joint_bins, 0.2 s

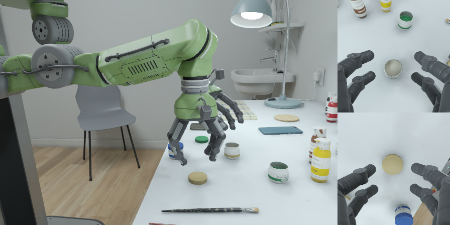R joints -1 36 50 18 133 130 -66, 657 -187 65, 0 0 -100, -94 -34 0, 51, tips 18 -34 146, 18 34 147, -18 34 146, -18 -34 146. L joints -15 20 58 25 38 -73 85, 738 -48 90, 55 -43 -72, -61 -79 0, 59, tips 19 38 146, 18 -37 146, -18 -37 146, -18 37 146. Torso joints 551. Camera 692 -710 309, -17 95 -26, 98 17 -5

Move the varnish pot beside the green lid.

128 128 128 128 128 128 128 105 128 128 128 128 128 128 128 128 128 128 128 128 128 133 121 126 127 133 125 120 128 128 128 128 128 128 128 128 128 128 128 128 128
